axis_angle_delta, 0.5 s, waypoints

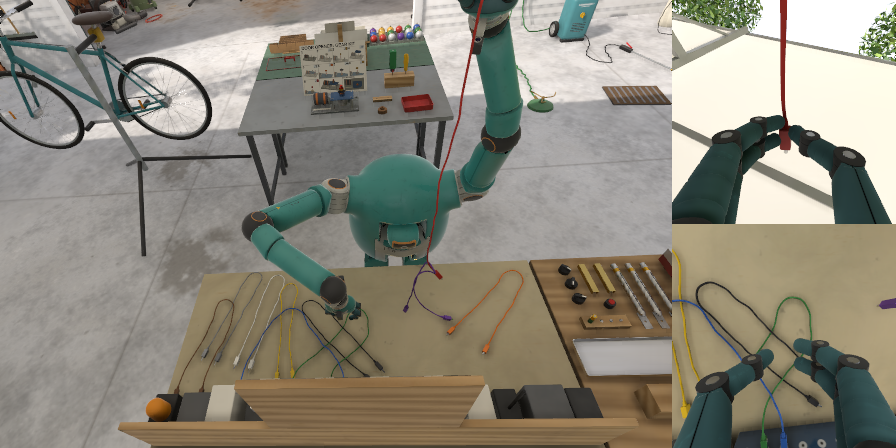R 420 -207 993, -22 6 -97, 2 100 6, 21, tips 0 -20 146, 12 18 147, -12 19 147. L 383 62 1880, 79 -30 53, 35 94 0, 5, tips 0 13 145, 12 -7 146, -12 -10 147. Base. Camera 976 -121 2038, -67 -9 -74, -2 99 -10

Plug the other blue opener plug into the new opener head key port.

right position: 0.0 0.0 0.0; gripper: 2.2; thumb: 0.0 0.0 0.0; index: 0.0 -0.1 0.0; middle: 0.0 0.0 0.0
left position: 0.0 0.0 0.0; rotation: 0.80 0.60 0.02 0.1; gripper: 0.0; thumb: 0.0 -2.0 -1.0; index: 0.0 1.4 -0.7; middle: 0.0 1.7 -0.8
base: 0.0 0.0 0.0
